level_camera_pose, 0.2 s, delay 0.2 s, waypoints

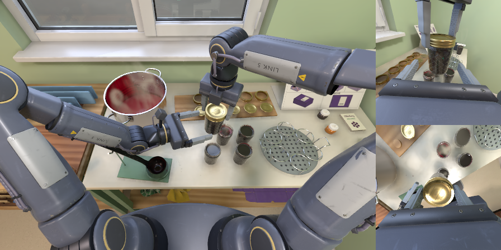R 92 450 375, 0 100 0, 88 0 -48, 73. L 48 501 357, 92 15 36, 36 -1 -93, 96. Base. Head 0 54. Camera 756, 0 82 58, 100 0 0
R523613344500600500588500452073 L512625339592515536536499407096 B500500500 E500500

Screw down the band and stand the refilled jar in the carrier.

R550618351500600500600500503064 L512625340592515536536500407096 B500501500 E501500
